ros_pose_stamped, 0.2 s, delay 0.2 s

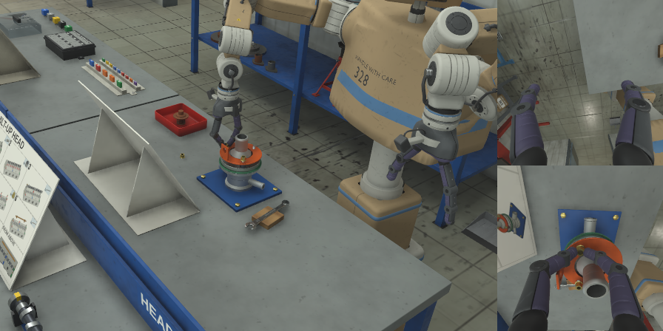R 402 -247 139, 0 0 -100, -99 -14 0, 8, tips 0 -12 146, 0 12 147. L 372 428 382, 0 0 -100, 0 -100 0, 126, tips 0 75 146, 0 -74 147. Base. Camera 1099 991 961, -45 -72 -53, -86 50 6
right_pose: {position: {x: 0.4023, y: -0.2466, z: 0.1386}, orientation: {x: 0.756, y: -0.655, z: -0.001, w: 0.002}}
right_gripper: {position: 0.0077}
right_thumb: {thumb_x: 0.0000, thumb_y: -0.0120, thumb_z: 0.1459}
right_index: {index_x: 0.0000, index_y: 0.0123, index_z: 0.1466}
left_pose: {position: {x: 0.3720, y: 0.4276, z: 0.3819}, orientation: {x: 1.000, y: 0.000, z: -0.001, w: 0.000}}
left_gripper: {position: 0.1261}
left_thumb: {thumb_x: 0.0000, thumb_y: 0.0745, thumb_z: 0.1460}
left_index: {index_x: 0.0000, index_y: -0.0741, index_z: 0.1465}
base: {forward: 0.0000, left: 0.0000, turn_left: 0.000}

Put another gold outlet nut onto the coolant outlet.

right_pose: {position: {x: 0.4015, y: -0.2464, z: 0.1382}, orientation: {x: 0.685, y: -0.729, z: -0.001, w: 0.002}}
right_gripper: {position: 0.0000}
right_thumb: {thumb_x: 0.0000, thumb_y: -0.0013, thumb_z: 0.1414}
right_index: {index_x: 0.0000, index_y: -0.0033, index_z: 0.1400}
left_pose: {position: {x: 0.3719, y: 0.4277, z: 0.3819}, orientation: {x: 1.000, y: 0.000, z: -0.001, w: 0.000}}
base: {forward: -0.0001, left: 0.0001, turn_left: 0.000}
